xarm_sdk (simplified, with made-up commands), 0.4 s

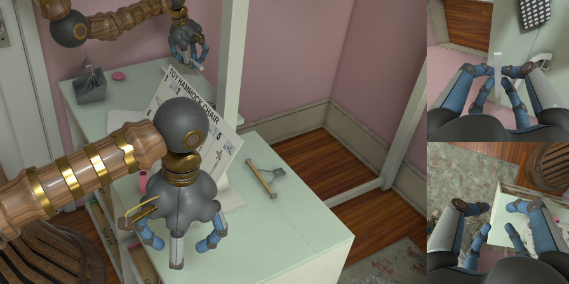R 600 -381 331, 0 0 -100, 0 100 0, 57, tips 0 -39 179, 38 0 178, 0 38 178, -38 0 178. L 559 644 109, 24 15 -96, -5 -99 -16, 22, tips 0 21 177, 20 -1 177, 1 -20 177, -20 2 177. Base. Camera 645 -913 1038, 1 76 -65, 100 3 5
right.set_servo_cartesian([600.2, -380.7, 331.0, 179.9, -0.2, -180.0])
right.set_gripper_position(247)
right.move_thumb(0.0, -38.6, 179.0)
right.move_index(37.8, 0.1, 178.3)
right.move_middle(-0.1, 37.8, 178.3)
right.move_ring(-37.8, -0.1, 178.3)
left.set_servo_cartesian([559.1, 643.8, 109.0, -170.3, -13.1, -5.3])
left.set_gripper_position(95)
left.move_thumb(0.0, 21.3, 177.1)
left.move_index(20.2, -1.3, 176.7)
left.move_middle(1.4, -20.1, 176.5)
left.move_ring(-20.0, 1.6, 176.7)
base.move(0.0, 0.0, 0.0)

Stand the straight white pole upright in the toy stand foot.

right.set_servo_cartesian([600.2, -380.5, 331.1, 179.9, -0.1, -180.0])
right.move_thumb(0.0, -38.3, 178.3)
right.move_index(38.2, 0.1, 178.4)
right.move_middle(-0.1, 38.2, 178.4)
right.move_ring(-38.2, -0.1, 178.4)
left.set_servo_cartesian([553.5, 602.0, 148.3, -167.1, -30.0, 2.7])
left.set_gripper_position(31)
left.move_thumb(0.0, 14.3, 173.8)
left.move_index(11.1, 7.5, 171.7)
left.move_middle(-5.6, -12.1, 172.5)
left.move_ring(-11.0, -6.4, 171.7)
